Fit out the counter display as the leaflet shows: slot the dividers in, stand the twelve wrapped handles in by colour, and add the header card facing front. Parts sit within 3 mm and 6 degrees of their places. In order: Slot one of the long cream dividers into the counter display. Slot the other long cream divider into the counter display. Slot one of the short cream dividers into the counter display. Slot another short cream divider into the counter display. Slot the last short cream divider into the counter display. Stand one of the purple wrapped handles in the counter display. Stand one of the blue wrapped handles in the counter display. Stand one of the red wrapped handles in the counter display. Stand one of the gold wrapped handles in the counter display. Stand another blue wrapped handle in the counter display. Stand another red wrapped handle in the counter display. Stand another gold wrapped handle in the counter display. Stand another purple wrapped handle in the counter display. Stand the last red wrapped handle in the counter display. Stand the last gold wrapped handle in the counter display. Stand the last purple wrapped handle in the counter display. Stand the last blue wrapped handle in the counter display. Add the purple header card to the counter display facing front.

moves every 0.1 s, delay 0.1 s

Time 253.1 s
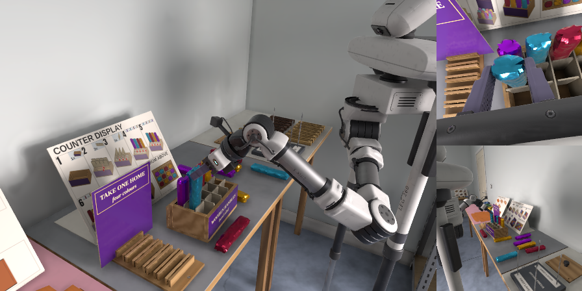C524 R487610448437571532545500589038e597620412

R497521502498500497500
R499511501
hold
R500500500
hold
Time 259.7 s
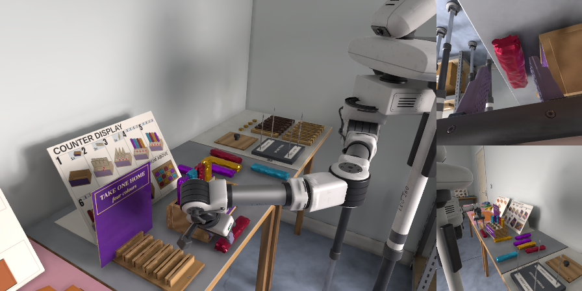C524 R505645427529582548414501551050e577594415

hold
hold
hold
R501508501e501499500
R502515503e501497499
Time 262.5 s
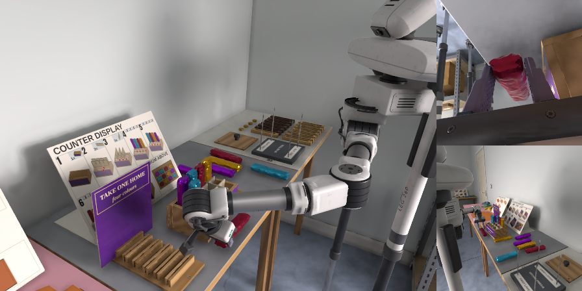C524 R507646429526584548415496553039e581592413

R502477501500507515500
R503479501500508517500
R503479501501508518500
R503478501501508519500
R503478501501508519500
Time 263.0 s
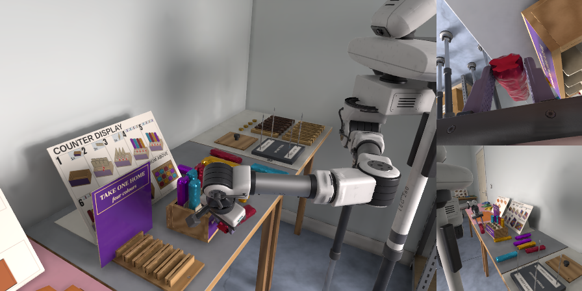C524 R508635429507588546428472563039e595589408

R503478501500508519500
R503478501500508518500
R503478501500508518500
R503478501500508518500
R503478502500507519500
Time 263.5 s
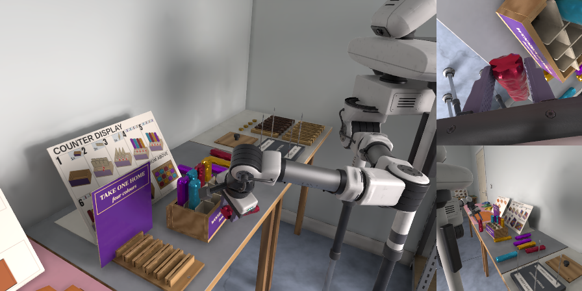C524 R510624430485587547450452572039e608590405

R503477502501508519500
R503477502501508519500
R503477502500508518500
R504477502500508518500
R504476502500508518500
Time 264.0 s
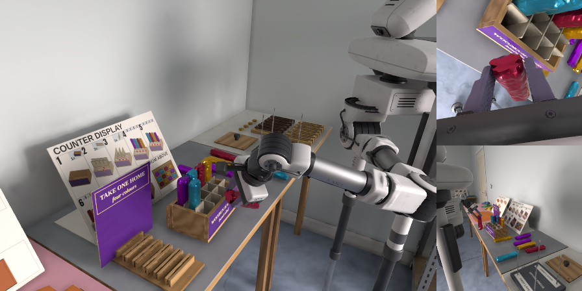C524 R512612431464578551478440577039e618596404

R504477502500508519500
R503477503500507519500
R503478504499507518500
R502480505498507518500
R501483507496506518500
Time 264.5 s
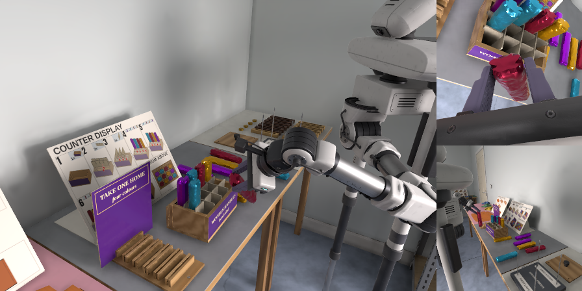C524 R513601432448565555508439579039e625605405

R499486509495505518500
R498488511494504518500
R496490513492503518500
R495492514491501518500
R495493515491501518500
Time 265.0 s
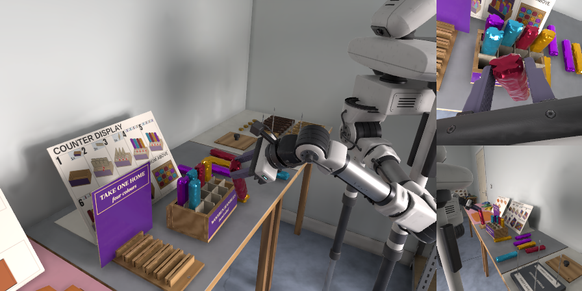C524 R512595438433552552530455584039e628614407

R495493515491501518500
R495492515491501518500
R496492515490501517500
R496493515490501517500e500523509
R496493516491501518500
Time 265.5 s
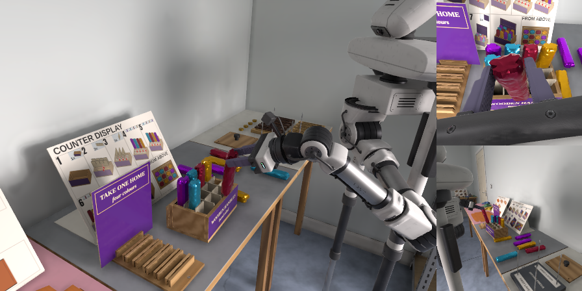C524 R510592445419537546542481589039e630624411

R496493517491501518500
R497494516492501516500
R496502512495501511500
R494510506
R495510502
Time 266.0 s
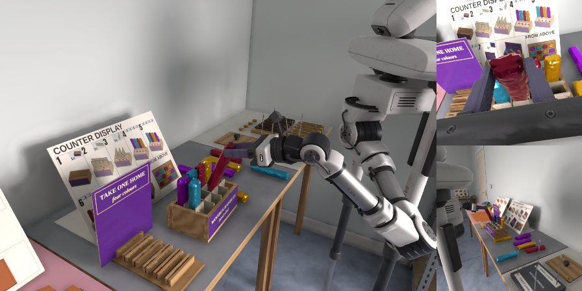C524 R508591452413523544545500589039e629635416

R497504501500500500500
R500500500
hold
hold
R490506503500500502500
R482513505501500504500
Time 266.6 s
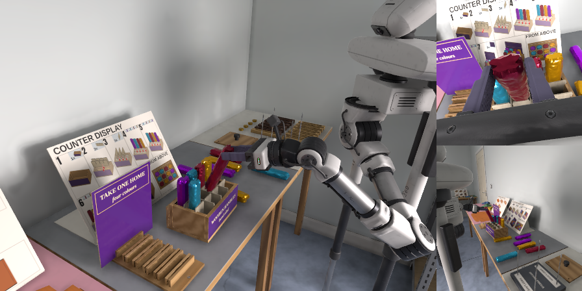C524 R507593452413523544545500589039e629636416

R485517504502500504500
R495515501502500503500
R501510499
R502507499
R503505498
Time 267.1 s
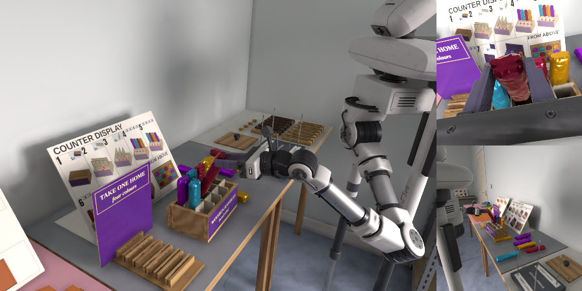C524 R503599453412517544545500589039e627643421

R503503499499500498500
R496501502496500493500
R488500506494500487500
R481503508492500483500
R479508510491499482500
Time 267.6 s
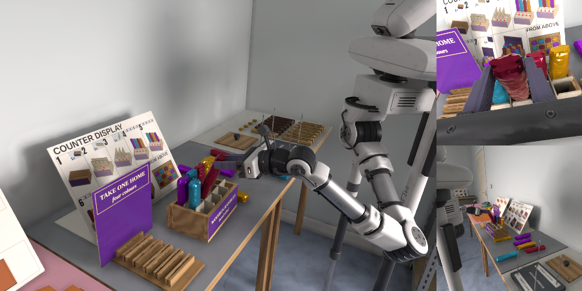C524 R500600454415530543545500589039e623631414

R480516511490499482500
R483521512490499484500
R490516508493500490500
R496507503
hold
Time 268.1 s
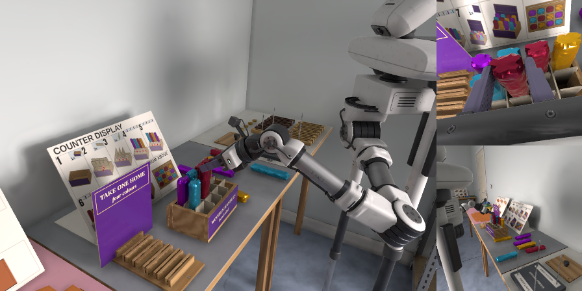C524 R492608459425556536545503589039e611616408

hold
hold
R498513502499500498500
R496526503498500497500
R495529503499500496500
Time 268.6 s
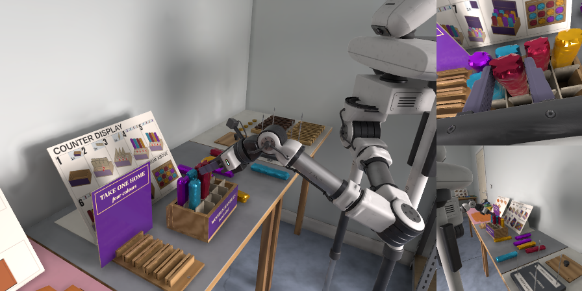C524 R492613460427558535545503589039e611617408

R496521501499500497500
R498511500
hold
hold
hold
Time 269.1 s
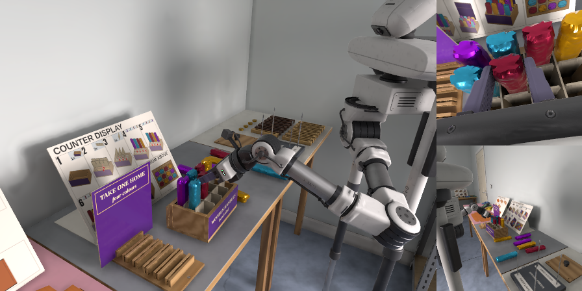C524 R491618460428560535545502589039e610619409

R501500500
hold
R501502500
R500503500500500500510
R500502500500500500505
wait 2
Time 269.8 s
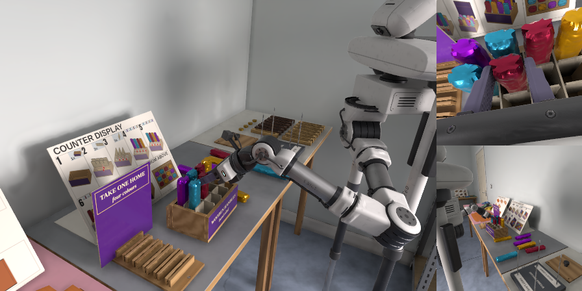C524 R491619460428560535545502589043e611619409

hold
hold
hold
hold
R505487498
R509475497500500499507
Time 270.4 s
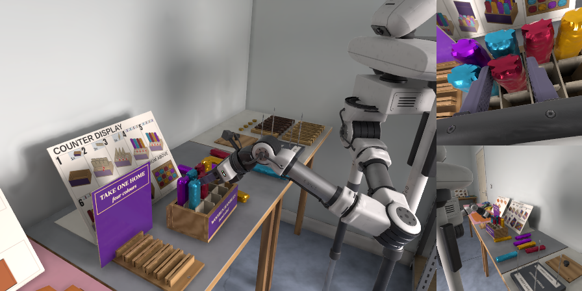C524 R491618460428560535545502589044e611619409

R512472504498500496500
R512479516495500493500
R512488532492501488500
R512493542490501485500
R510495549489502483500
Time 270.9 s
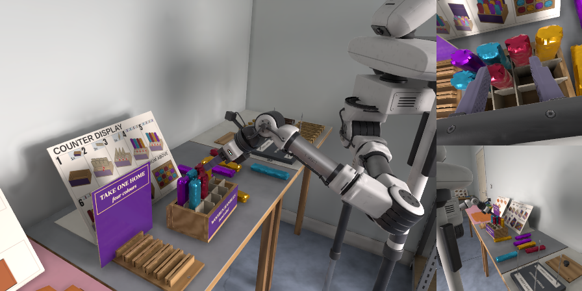C524 R498608470438573529546504589051e603601406

R507494550489502482500
R505495549489502481500
R504496547489501482500
R503502541489501482500
R501509535489502482500
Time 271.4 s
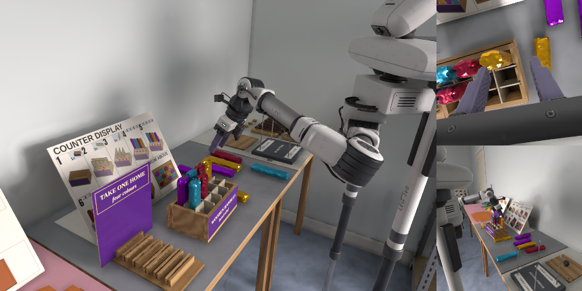C524 R501607494465593513550507586051e576575417

R498518527490502481500
R496525522490502481500
R495529517490502481500
R495531515490502481500
R494532513491502481500
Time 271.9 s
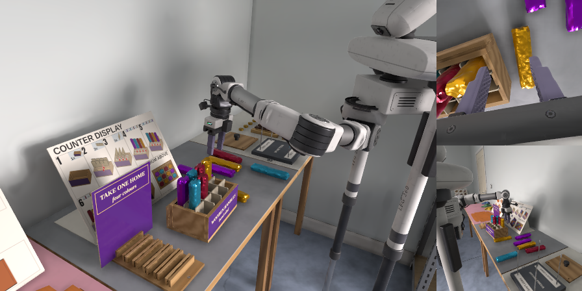C524 R499619505497600496555505583051e555570435

R494532514491502481500e467503539
R494532514490503482500e470499542
R494530514490503483500e472497545
R495525511492502485500e477499541
R496519508494501488500e482504533
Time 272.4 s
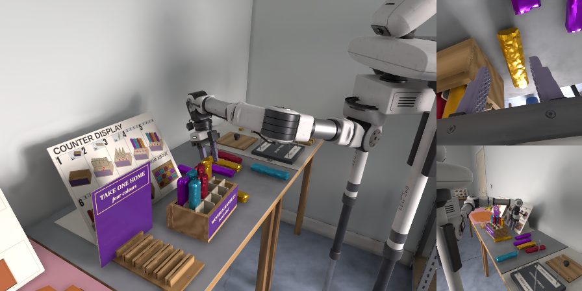C524 R496634512527594479559500580051e540571456

R498511504496500493500
hold
hold
hold
R503509497497500496500e497500507
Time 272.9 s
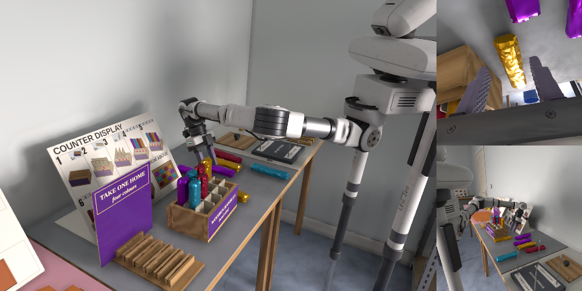C524 R496636513533591476559500580051e538572461

R507518494494500492500e495498514
R509523492492499489500e493498520
R508520493492499490500e493502519
R505513495495499494500e495503512
Re498502504
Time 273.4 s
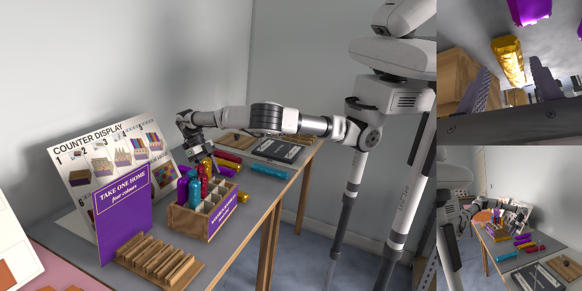C524 R499645510546582467558500581051e535573469

hold
hold
R502508499500500499500
R504515498
R505520497
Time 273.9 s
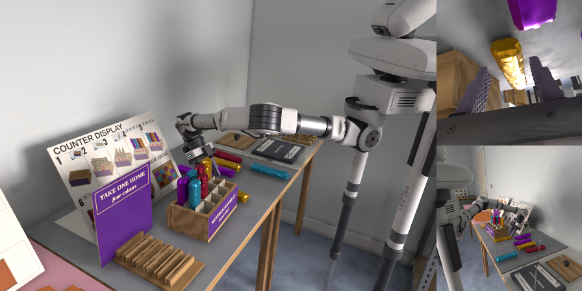C524 R500648509547582467558500581051e535574468

R504517498
R502511499
R501505500
R500501500
R500500500500500500496
